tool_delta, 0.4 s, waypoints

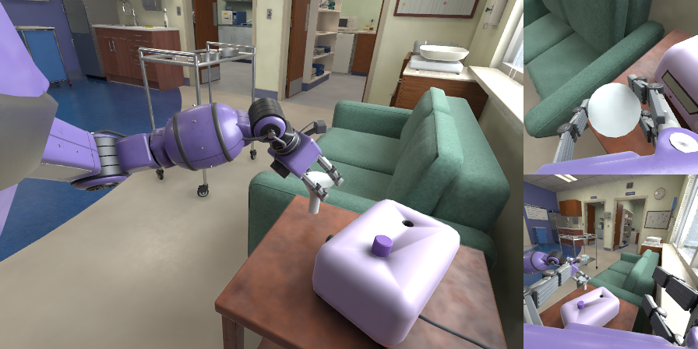R 353 64 177, -3 7 100, 99 15 2, 128. L 159 362 617, 58 74 34, 51 0 -86, 72. Camera 486, 2 49 87, 100 -3 0

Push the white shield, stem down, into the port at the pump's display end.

R500500500 L594614430477499526491
